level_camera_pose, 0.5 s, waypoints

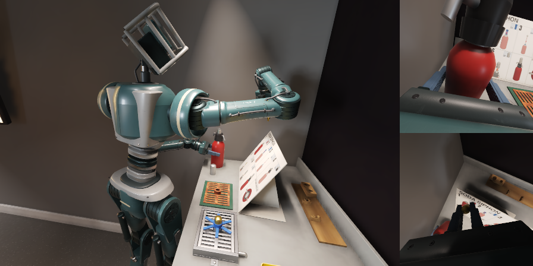R 373 187 956, 33 93 18, 48 -1 -88, 17. L 137 474 1073, 97 18 -18, -18 0 -98, 83. Base. Camera 573, 1 31 95, 100 -4 0
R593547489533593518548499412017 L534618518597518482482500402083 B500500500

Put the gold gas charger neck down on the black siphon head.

R559549504526593528574500433011 L534618518597518482482500402073
